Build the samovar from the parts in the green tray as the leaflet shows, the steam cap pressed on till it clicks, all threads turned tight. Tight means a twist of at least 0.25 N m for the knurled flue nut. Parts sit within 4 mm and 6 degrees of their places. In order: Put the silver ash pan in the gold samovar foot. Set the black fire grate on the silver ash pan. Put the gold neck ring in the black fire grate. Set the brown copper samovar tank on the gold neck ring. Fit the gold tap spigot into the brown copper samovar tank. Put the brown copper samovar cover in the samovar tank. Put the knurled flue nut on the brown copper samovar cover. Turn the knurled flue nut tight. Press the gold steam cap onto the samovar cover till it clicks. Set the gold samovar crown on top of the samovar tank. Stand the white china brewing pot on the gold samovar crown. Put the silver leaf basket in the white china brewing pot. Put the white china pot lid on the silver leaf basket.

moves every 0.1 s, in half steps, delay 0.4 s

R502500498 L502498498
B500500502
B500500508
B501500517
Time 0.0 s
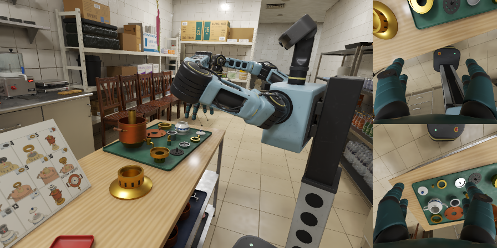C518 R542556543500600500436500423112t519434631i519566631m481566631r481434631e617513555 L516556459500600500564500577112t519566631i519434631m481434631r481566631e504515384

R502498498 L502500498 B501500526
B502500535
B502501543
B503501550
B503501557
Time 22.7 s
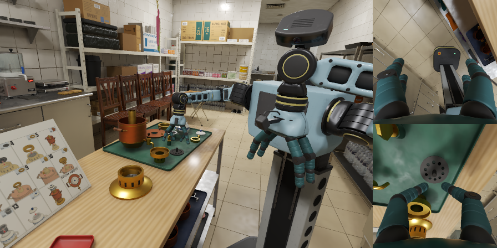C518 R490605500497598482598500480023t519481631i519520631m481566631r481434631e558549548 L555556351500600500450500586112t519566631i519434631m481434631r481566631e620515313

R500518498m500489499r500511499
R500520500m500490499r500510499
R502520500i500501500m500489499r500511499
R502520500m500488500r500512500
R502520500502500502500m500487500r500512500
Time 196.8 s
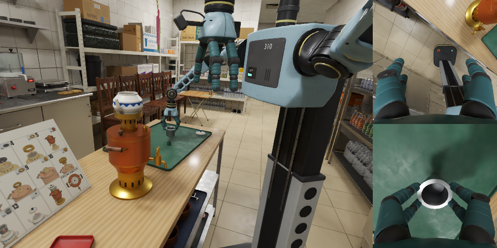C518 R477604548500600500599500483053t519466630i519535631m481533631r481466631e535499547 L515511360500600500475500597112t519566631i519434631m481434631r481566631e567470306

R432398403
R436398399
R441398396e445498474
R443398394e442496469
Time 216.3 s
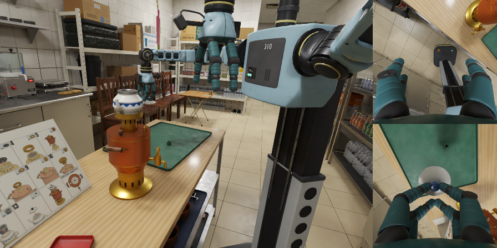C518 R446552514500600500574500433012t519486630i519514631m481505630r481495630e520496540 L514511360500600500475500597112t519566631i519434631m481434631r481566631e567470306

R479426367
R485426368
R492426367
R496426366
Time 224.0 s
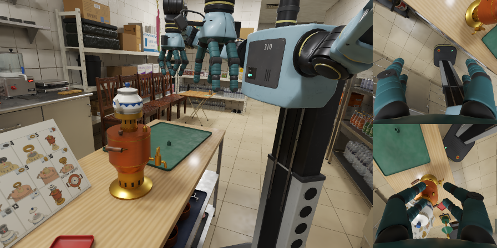C518 R486512442500600500574500433032t519476631i519524631m481523631r481476631e501475515 L515511360500600500475500597112t519566631i519434631m481434631r481566631e567471306

hold
hold
hold
hold
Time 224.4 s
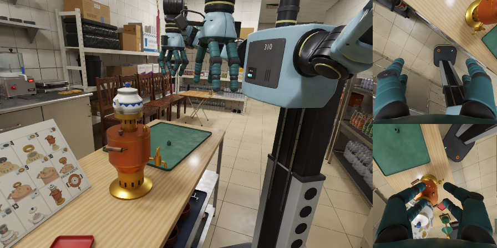C518 R486512442500600500574500433032t519476631i519524631m481523631r481476631e501475515 L515511360500600500475500597112t519566631i519434631m481434631r481566631e567471306

done
